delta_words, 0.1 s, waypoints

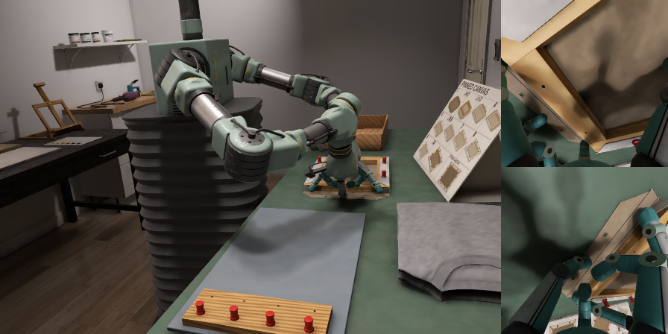R 225 431 1068, 12 93 34, 28 -36 89, 12, tips 0 5 144, 17 9 108, -16 10 108. L 251 443 1153, -1 100 -4, 29 4 96, 142, tips 0 108 127, 94 -55 130, -96 -56 128. Base. Camera 441, -2 29 96, 100 8 0

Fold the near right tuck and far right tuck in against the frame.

R up 4 near 5 tipnear 3 tipleft 2 open 1t500490506i500501501m500500500 L right 2 down 10 away 2 tipnear 3 tipleft 1t500498502i498502502m500500500 B500500500
